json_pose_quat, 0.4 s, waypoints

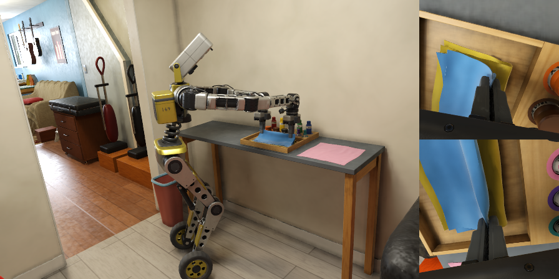R 596 -242 58, -9 -5 -100, 87 48 -10, 3. L 499 -66 58, -9 -5 -100, 87 48 -10, 2. Base. Camera -259 -1787 598, 23 93 -29, 96 -26 -9
{"right": {"position": [0.596, -0.242, 0.058], "rotation": [0.026, -0.508, -0.860, 0.042], "gripper": 0.003}, "left": {"position": [0.499, -0.066, 0.058], "rotation": [0.026, -0.509, -0.859, 0.042], "gripper": 0.002}, "base": [0.000, 0.000, 0.000]}

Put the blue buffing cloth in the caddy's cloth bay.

{"right": {"position": [0.607, -0.236, 0.044], "rotation": [0.033, -0.509, -0.859, 0.055], "gripper": 0.000}, "left": {"position": [0.511, -0.060, 0.043], "rotation": [0.036, -0.509, -0.858, 0.058], "gripper": 0.000}}
